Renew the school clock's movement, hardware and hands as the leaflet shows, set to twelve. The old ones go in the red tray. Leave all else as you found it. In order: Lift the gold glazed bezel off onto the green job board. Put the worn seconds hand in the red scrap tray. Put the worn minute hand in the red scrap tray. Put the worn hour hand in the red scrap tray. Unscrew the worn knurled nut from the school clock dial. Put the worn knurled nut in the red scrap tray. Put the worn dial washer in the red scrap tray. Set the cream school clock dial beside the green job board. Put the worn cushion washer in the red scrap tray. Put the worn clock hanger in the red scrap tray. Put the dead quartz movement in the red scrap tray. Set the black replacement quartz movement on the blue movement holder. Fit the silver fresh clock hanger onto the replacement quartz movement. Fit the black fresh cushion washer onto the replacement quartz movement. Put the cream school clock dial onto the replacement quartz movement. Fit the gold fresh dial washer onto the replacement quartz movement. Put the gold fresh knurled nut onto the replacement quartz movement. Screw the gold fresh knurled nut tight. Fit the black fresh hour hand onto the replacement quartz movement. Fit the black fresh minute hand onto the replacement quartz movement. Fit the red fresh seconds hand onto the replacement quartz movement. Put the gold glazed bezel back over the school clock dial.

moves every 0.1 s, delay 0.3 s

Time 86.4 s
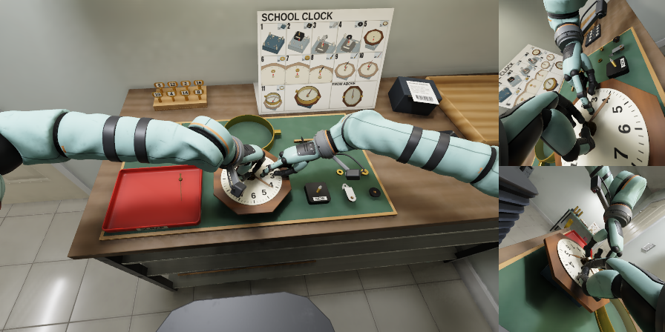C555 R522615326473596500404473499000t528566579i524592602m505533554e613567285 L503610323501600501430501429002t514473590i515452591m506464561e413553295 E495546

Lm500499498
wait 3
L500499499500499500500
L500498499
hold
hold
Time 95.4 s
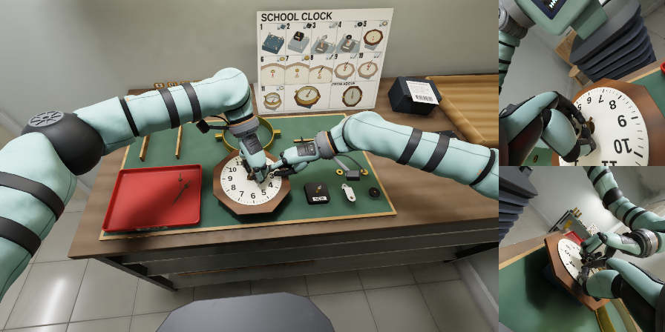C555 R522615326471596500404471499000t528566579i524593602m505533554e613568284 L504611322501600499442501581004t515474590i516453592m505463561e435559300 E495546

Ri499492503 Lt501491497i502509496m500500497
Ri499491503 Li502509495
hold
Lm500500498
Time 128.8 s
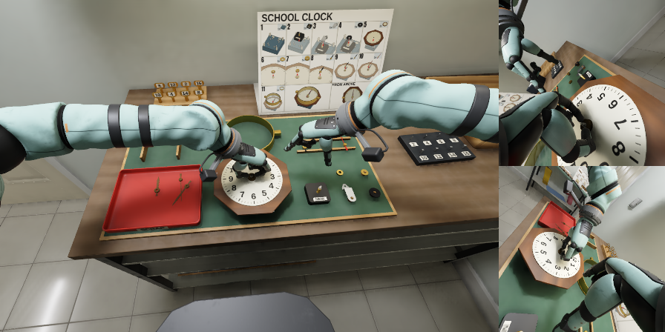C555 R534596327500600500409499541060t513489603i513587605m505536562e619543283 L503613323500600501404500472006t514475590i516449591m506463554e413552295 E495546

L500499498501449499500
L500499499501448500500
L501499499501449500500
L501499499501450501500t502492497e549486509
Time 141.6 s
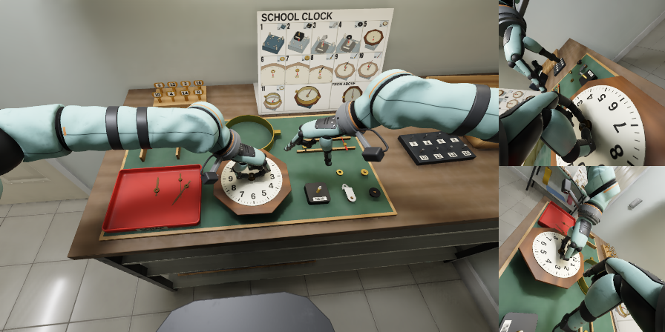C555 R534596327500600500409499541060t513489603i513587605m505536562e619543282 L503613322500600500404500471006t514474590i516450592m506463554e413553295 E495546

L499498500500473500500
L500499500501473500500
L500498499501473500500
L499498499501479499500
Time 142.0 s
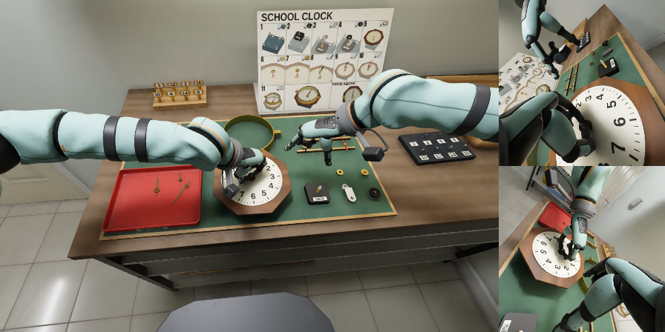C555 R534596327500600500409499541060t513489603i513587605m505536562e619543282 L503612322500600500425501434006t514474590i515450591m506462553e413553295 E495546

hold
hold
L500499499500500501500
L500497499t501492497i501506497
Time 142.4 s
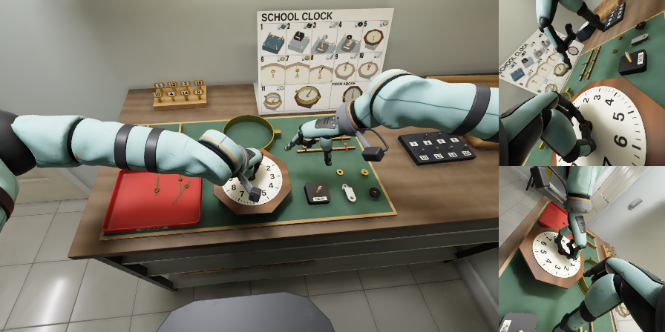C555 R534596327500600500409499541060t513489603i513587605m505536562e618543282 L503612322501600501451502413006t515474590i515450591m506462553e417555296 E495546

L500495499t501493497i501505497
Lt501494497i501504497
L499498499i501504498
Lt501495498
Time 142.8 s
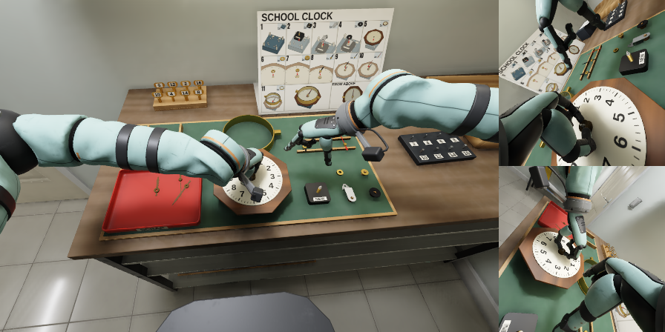C555 R534596327500600500409499541060t513489603i513587605m505536562e619543282 L503612322500600501451501413006t515474590i515450591m506462553e418555296 E495546

Li501504498
hold
Rt500505502i500495501 L499495499t500496498
Rt500509500i500489494 L499489499
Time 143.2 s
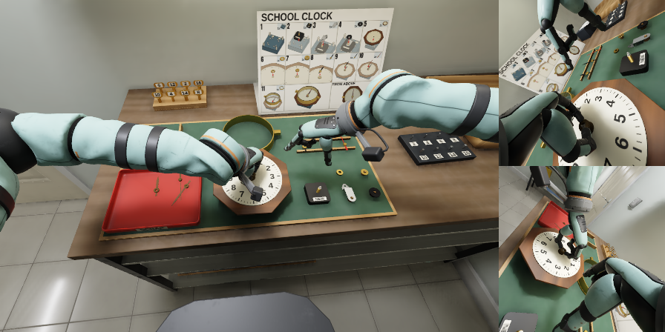C555 R534596327500600500409499541060t513489603i513587605m505536562e618543282 L503612322500600501451501413006t515474590i515449591m506462553e417554296 E495546

Rt500511496i500488491 L495486496500503500500
R499498498t500511491i500491488 L485488492500510500500t500495498i500504499
Rt499512487i500492489 L473492488500517500500
Rt500511490i501490494 L464495484499523500500
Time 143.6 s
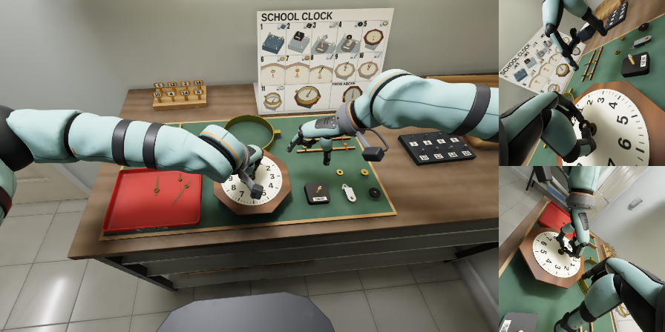C555 R534596327500600500409499541048t513496604i513577605m505536562e618543282 L502609322500600501450501413006t515474590i516450591m506462553e417553296 E495546

Rt501512494i501491497 L460498482499526500500
R499498499t501509498i500497500 L459500481499528500500
Ri500497500 L459504481499528500500
L461508482500526500500
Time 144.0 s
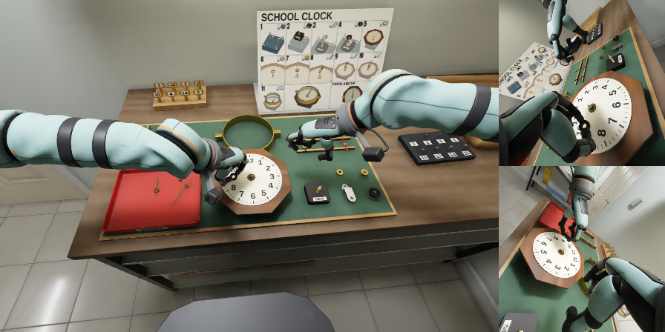C555 R534596327499600500409499541028t513511592i514565592m505536562e619543282 L490606317500600501428501430006t514474590i515450591m506462553e403550290 E495546

L463514483499522500500
L465521484499519500500
Rt499499499i500497499 L469524486499517500500
Rt500499500i500499500 L475522488499514501500
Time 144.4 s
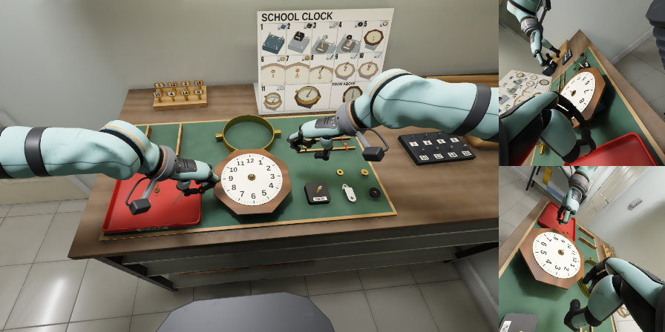C555 R534596327500600500409499541018t514518591i514561592m505536562e619543282 L473609309501600502407501464006t514474590i515450591m506462553e386545277 E495546

Rt500500499i500501500 L482519491500510501500
Rt500501500 L489516495500505500500
Ri500501500 L495513497499502500500
L499512498500501501500
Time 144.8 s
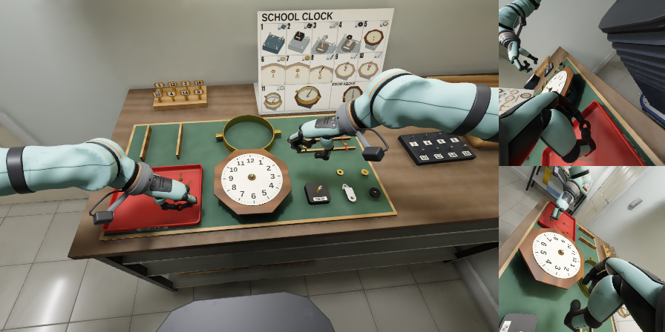C555 R534596327500600500409499541018t514517591i514559591m505536562e619543282 L461619304501600501401501487006t514474590i515450591m506462553e380548268 E495546

L501509498t501497499i500502500
L500504499500499500500t500499500i500501500
Lt500501500i500499500
L500500499500500500500t500502500i500499499
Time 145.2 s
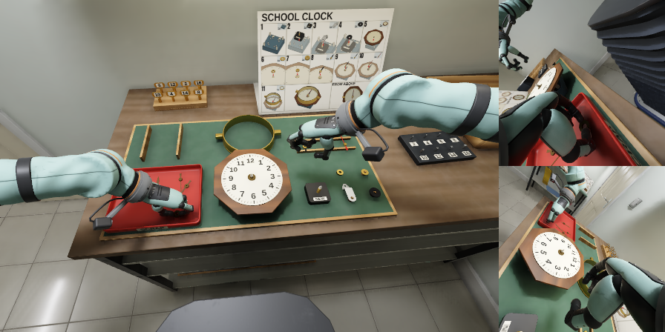C555 R534596327500600500409499541018t514518590i514561591m505536562e619543282 L459626303501600501400501490006t514474590i515450591m506462553e379552267 E495546

Lt500503500i500498499
L500500499500499500500t500504501i500498500
L500496499t499506501i499494500m500500501
L501487499i499493500m500501504
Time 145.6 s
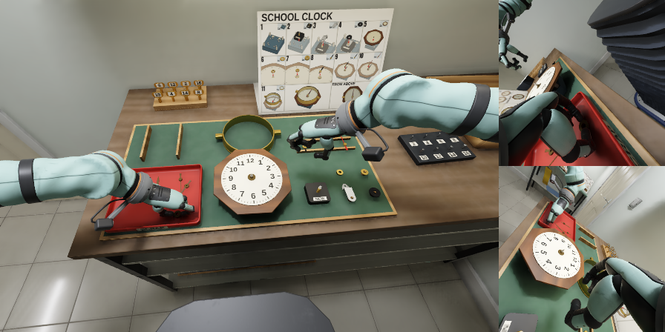C555 R534596327500600500409499541018t514519590i514561591m505536562e619543283 L459626303501600500401501490008t514475590i515448591m506462553e379552267 E495546

L505478501t500502500m500502506
L512470504m500501506
L519465507m500500505
L528464510
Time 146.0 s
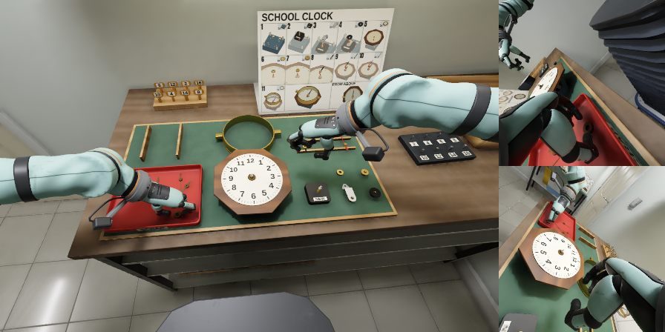C555 R534596327500600500409499541018t514519590i514561591m505536562e619543282 L459623303501600500401501489016t513481591i514442591m506463555e379551267 E495546

L535470514m500500502
L541480517
L544489518
L546494519501501500500
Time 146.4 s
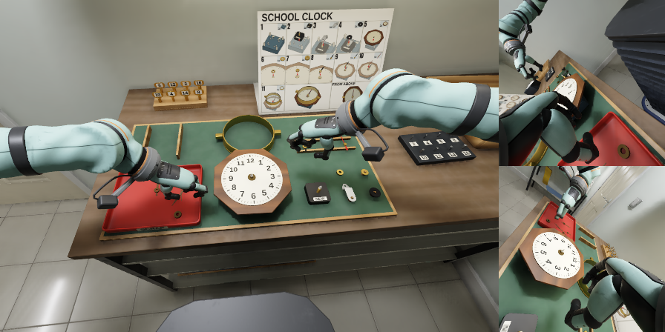C555 R534596327500600500409500541018t514519590i514561591m505536562e619543283 L469609307501600500401501489017t514481590i514440591m506464561e382545272 E495546

L545497518e540502529
L543498517e540502525
L536499514e534505518
L525502510501500499500e524507511
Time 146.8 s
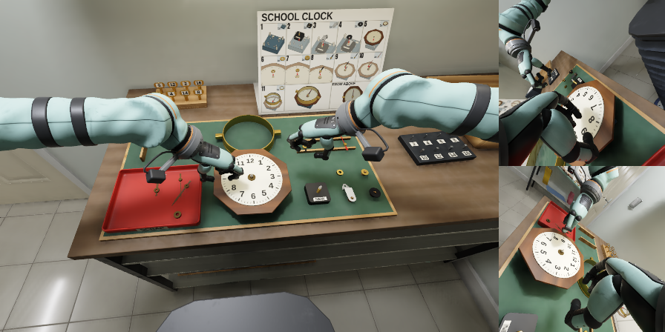C555 R534596327500600500409500542018t514519590i514561591m505536562e619543282 L488605316500600500401500490016t514481590i514440591m506464562e397544286 E495546

L513503505e514506506
L504502501
hold
L499499499
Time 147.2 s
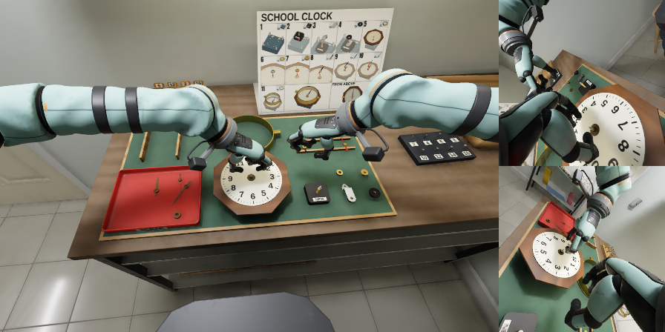C555 R534596327500600500409499542018t514519590i514561591m505536562e618543282 L502605321500600500400500490016t514481590i514440591m506464562e412546295 E495546

hold
L500501499
L500507500
L500511500
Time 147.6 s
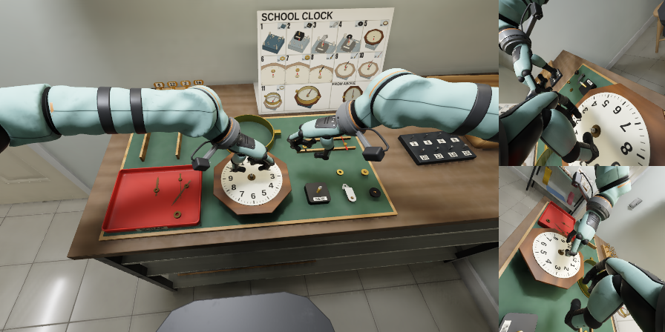C555 R534596327500600500409499541018t514519590i514561591m505536562e619543282 L503606322501600500401501490016t514481590i514440591m506464562e413546295 E495546

L499511499
L499510499
L500509499
L500507499
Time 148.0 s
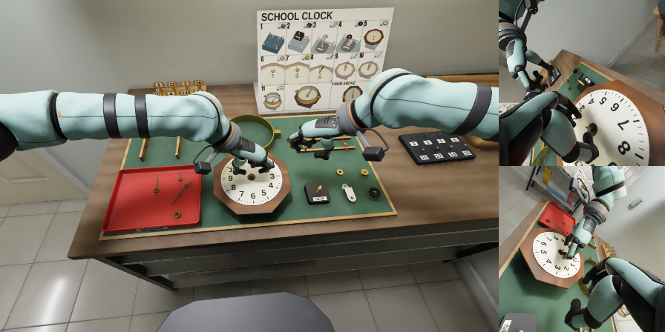C555 R534596327500600500409499542018t514519590i514561591m505536562e619543282 L503610322501600500400501490016t514481590i514440591m506464562e414548295 E495546

hold
Li500500501
Lt500495500i500504501
hold
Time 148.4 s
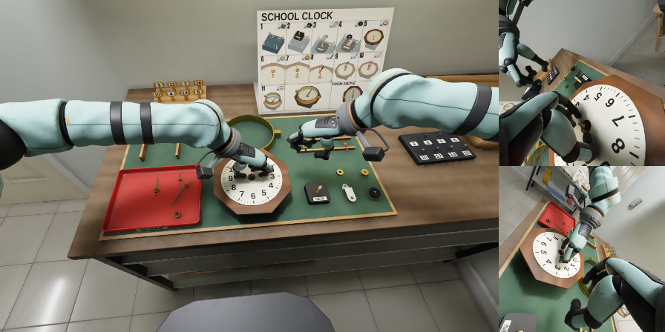C555 R534596327500600500409499541018t514519590i514561591m505536562e619543282 L503613322501600500401501490016t514481590i514440591m506464562e414551295 E495546

Lt501496500
Lt501498500i501504500
Lt500503500i500504500
Li501504500
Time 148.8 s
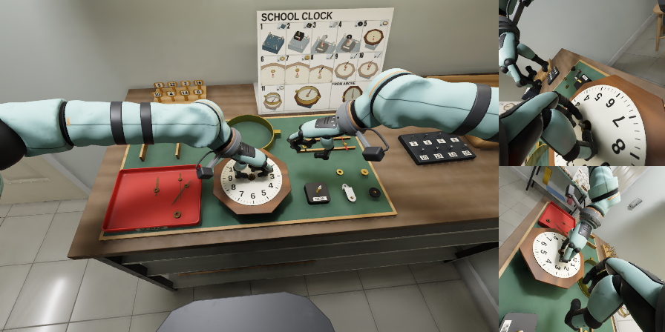C555 R534596327500600500409499541018t514519590i514561591m505536562e618543282 L504613322501600500401501490011t514477590i514443591m506464562e414551296 E495546

Li500504501
Li500504501
Li500504501
Li500504501
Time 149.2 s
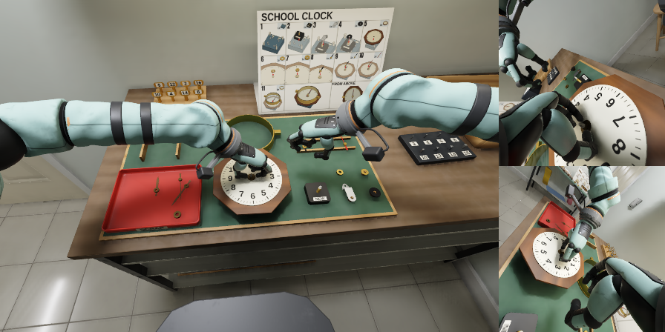C555 R534596327500600500409499541018t514519590i514561591m505536562e618543282 L504613322501600500401501490011t514479590i515448591m506464562e414551296 E495546

Li500504501
Lt500499500i500501500
Lt500496499i500502498m500500499
Lt501494499i501504498m500500497
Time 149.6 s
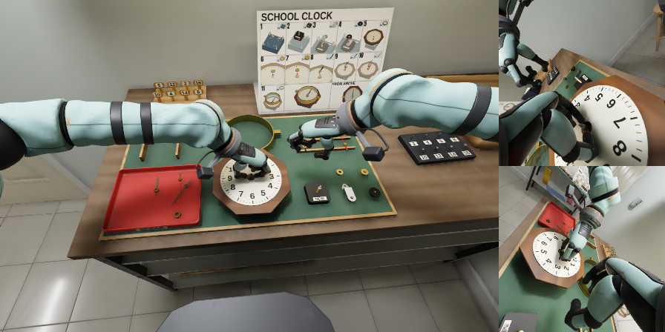C555 R534596327500600500409499541018t514519590i514561591m505536562e618543282 L504613322501600500401501490010t514480590i515452592m506464562e414551296 E495546

Li501504498
Li501506498m500500497
L499500499t499497498m500500497
L499497499
L499493499
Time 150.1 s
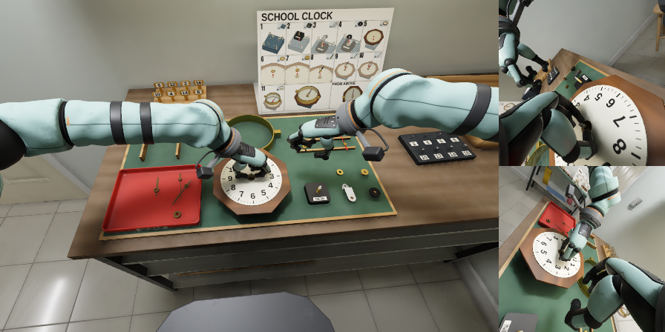C555 R534596327500600500409499541018t514519590i514561591m505536562e619543282 L504613323501600500401501490008t515477591i515450592m506464559e414551296 E495546

L499490498i501507496m500500497
L499488498t499499498i501506497
L499486498t499498499i501506498m500499498
L499487499m500499500
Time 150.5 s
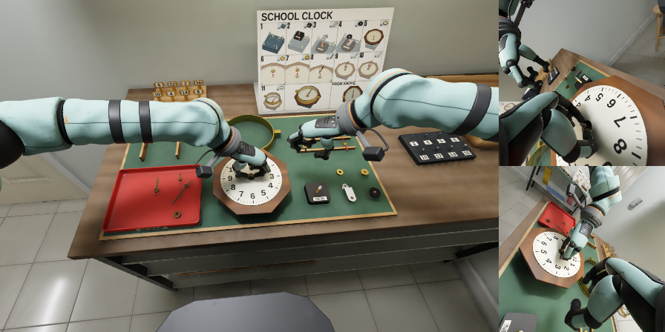C555 R534596327500600500409499541018t514519590i514561591m505536562e619543282 L503612322501600500401501490008t515477591i515450592m506464557e414550295 E495546

Li501506497
hold
Li501506497
hold
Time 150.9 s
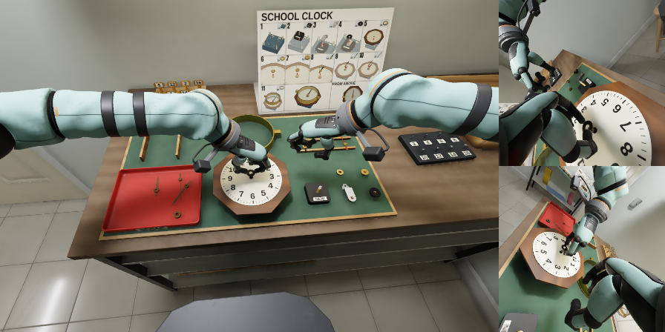C555 R534596327500600500409499541018t514519590i514561591m505536562e619543282 L503607322501600501401501490008t515477591i515451593m506463554e413547295 E495546

L497498497
L490498495i501507497
L481498492t499497497
L472498489t501496498i501504498
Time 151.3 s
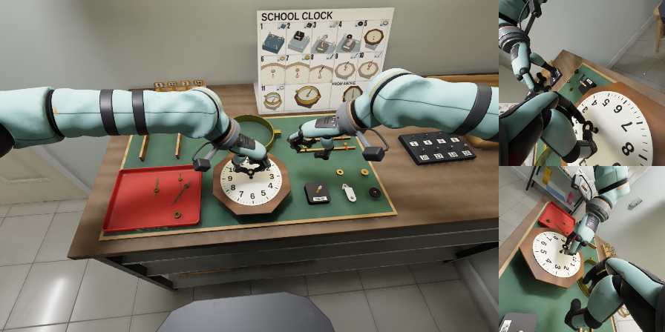C555 R534596327500600500409499541018t514519590i514561591m505536562e619543282 L503607322501600500401501490008t514477592i515451593m506463555e413547295 E495546

L465498486t501495499i500503499m500500499
L460498483t501497501i500500501m499501508e466495479
L458498482t500496501i500500502e465494475
L457500483t500496501e467497473
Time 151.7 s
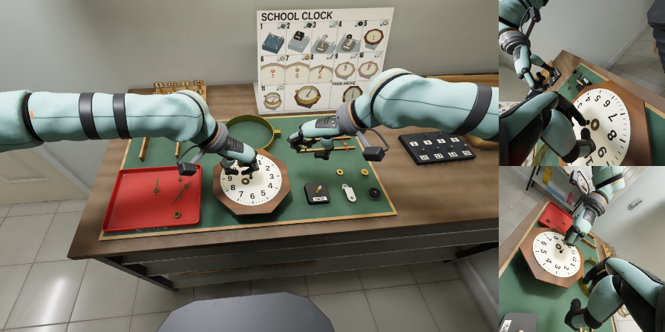C555 R534596327499600500409499541018t514519590i514561591m505536562e618543282 L496606319501600501401501490001t514474589i516458590m506463555e406547292 E495546

L468500488t500495501i500500501
L487500494t500495500
Lt500495500
Lt500499499i500502499
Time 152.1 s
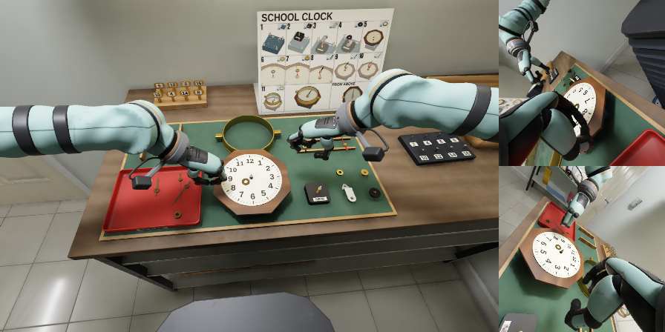C555 R534596327500600500409499541018t514519590i514561591m505536562e619543282 L478607313501600501401501490000t515469590i516458591m505464562e391545281 E495546

Lt500498498i500503498m500500498
Lm500500497
Lt501498499m500500498
L505499500500503500500t501502500i500498500
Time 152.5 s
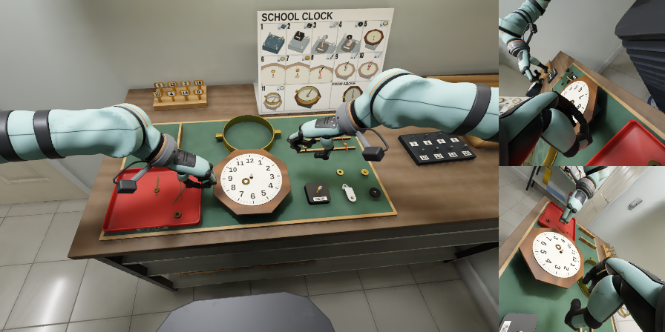C555 R534596327500600500409499541018t514519590i514561591m505536562e619543282 L475607311501600501401501490000t514466591i516457592m505464562e388544279 E495546

L512499503500507500500t500509501i499489500m500500501
L515499504500509500500t499514500i498483500m500500502
L517499504500510500500t499513501i498485500
L517498504500510500500
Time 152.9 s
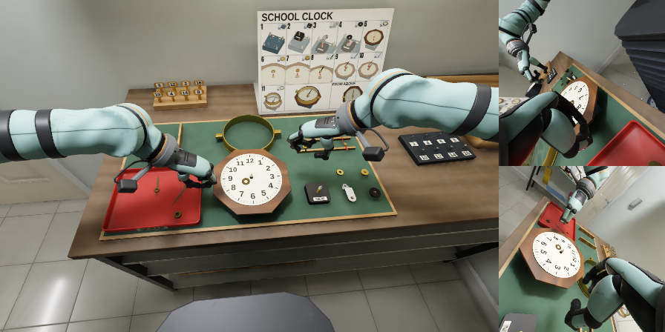C555 R534596327500600501409499541018t514519590i514561591m505536562e619543282 L476607312501600500400501492000t515467590i516457592m505464560e389545280 E495546

L517498504501510500500t500504500
L516499504501510500500
L516499504500510500500
L516499504500510500500
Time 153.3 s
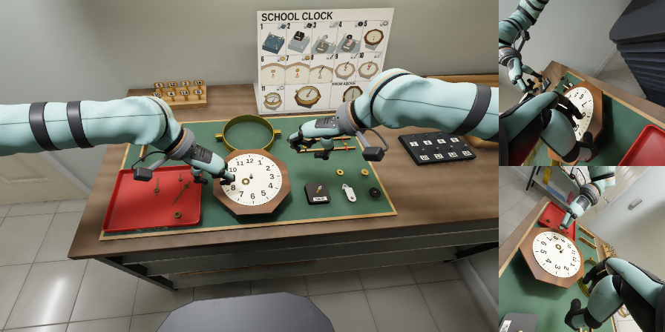C555 R534596327500600500409500541018t514519590i514561591m505536562e619543282 L483607314501600500400501507016t514481591i514441592m505464562e396548285 E495546

L516499504500510500500
L517499504500510500500
L517499504501510500500
L515499503501509499500
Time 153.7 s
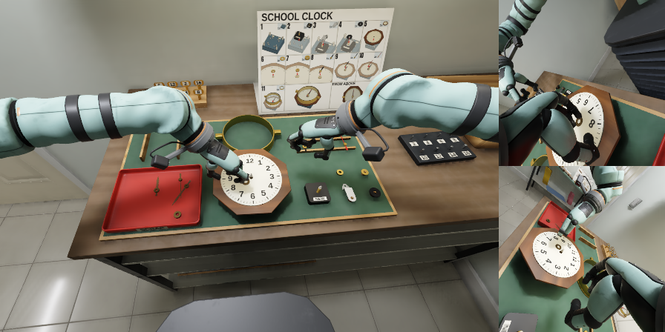C555 R534596327500600500409500542018t514519590i514561591m505536562e619543282 L490607316501600500403501522018t514482591i514440592m505464562e404550291 E495546

L513499503500508499500
L508498501500505500500
hold
hold
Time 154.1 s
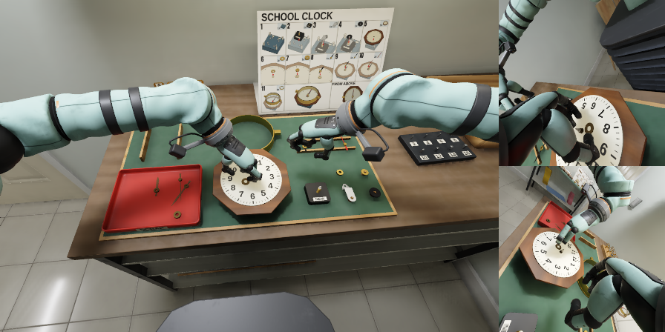C555 R534596327500600500409499541018t514519590i514561591m505536562e618543282 L498607318501600500407501537018t514482591i514440592m505464562e413553295 E495546

L499499499
L499500499
L499505499
L500512499
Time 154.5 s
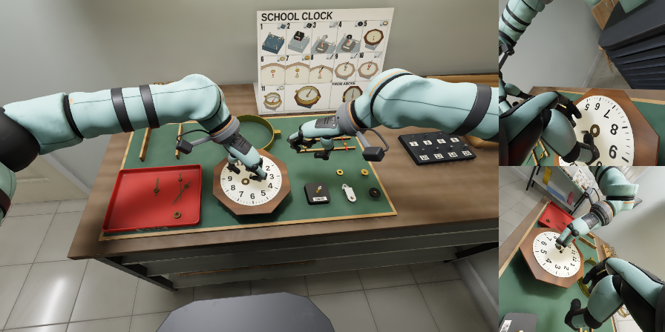C555 R534596327500600500409499541018t514519590i514561591m505536562e619543282 L500607319501600499409501541018t514482591i514440592m505464562e416553296 E495546

L500514499
L499512499
L499506499
L499501499
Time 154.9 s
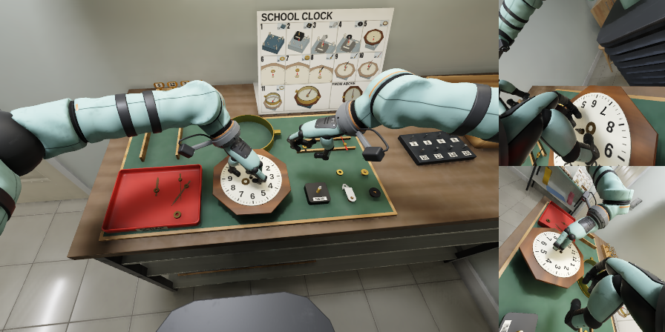C555 R534596327500600500409499542018t514519590i514561591m505536562e619543282 L500611319501600499409501541018t514482591i514440592m505464562e417555296 E495546

Li500499500
Lt500498500i500502500
Lt500495500i500504501
hold
Li501504500
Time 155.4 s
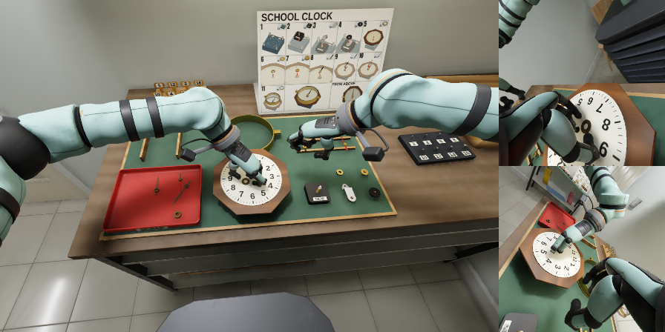C555 R534596327500600501409499541018t514519590i514561591m505536562e619543282 L500613319501600500409501541018t514482591i514440591m505464562e417558296 E495546

Lt501498500i501505500
Lt501498500i500499500
Lt501498500i500499500
Lt500497500
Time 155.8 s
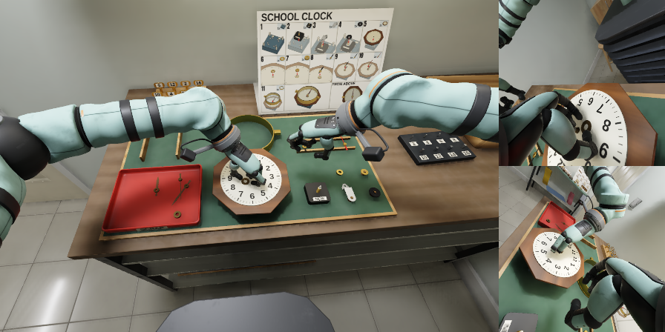C555 R534596327500600500409499541018t514519590i514561591m505536562e618543282 L500613319501600499409501541012t514478590i514443591m505464562e417558296 E495546

Lt500497500
hold
Lt500497500
hold
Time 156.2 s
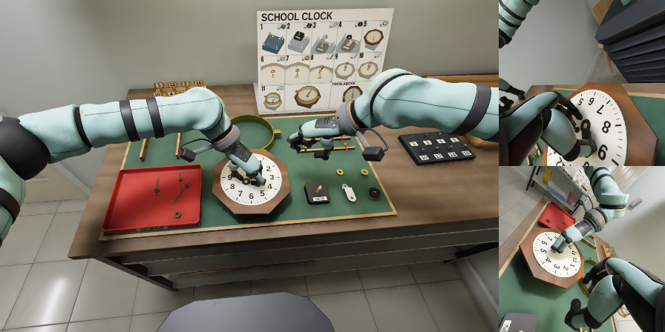C555 R534596327500600500409499541018t514519590i514561591m505536562e619543282 L500613319501600500409501541009t515475590i515443591m505464562e417558296 E495546

hold
hold
hold
Lt500501501
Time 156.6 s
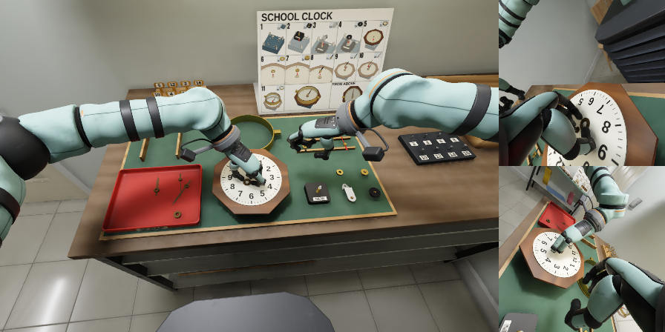C555 R534596327500600500409499541018t514519590i514561591m505536562e619543282 L500613319501600500409501541007t515472590i515443591m505464562e417558296 E495546

Lt500502500i500501500
Lt500500499i500503499m500500498
Lm500500497
Lt500499499
Li500502500m500500497
L498497499
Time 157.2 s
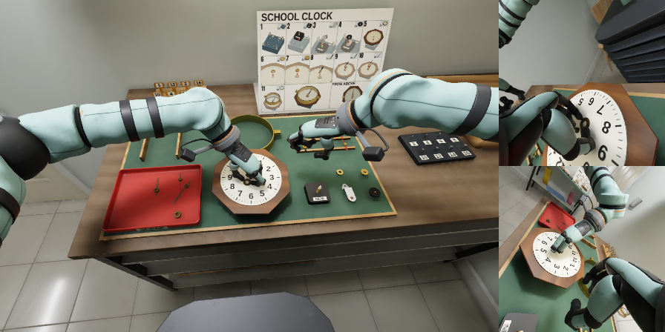C555 R534596327500600500409499541018t514519590i514561591m505536562e619543282 L500613319501600500409501541006t515473590i515444591m505464561e417558296 E495546

L498494499m500500497
L499492499e501493501
L499492499i500501500m500499498
L500494499t500499500m500499500
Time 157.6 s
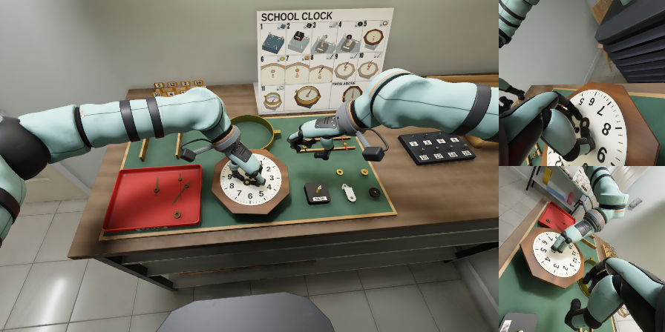C555 R534596327500600500409499541018t514519590i514561591m505536562e618543282 L500613319501600499409501541006t514473589i515445591m505464558e417557296 E495546

hold
Lm500500501
Lm500500501
L498498498
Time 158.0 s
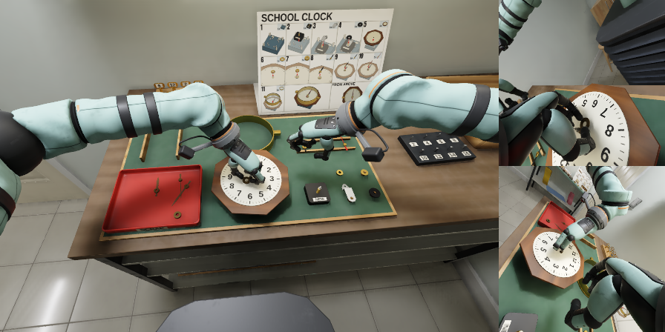C555 R534596327500600500409499541018t514519590i514561591m505536562e619543282 L500611319501600500409501541006t514473589i515445591m505463555e417555296 E495546

L495495497
L491491496500498500500
L481491493500494500500
L471494489500490500500
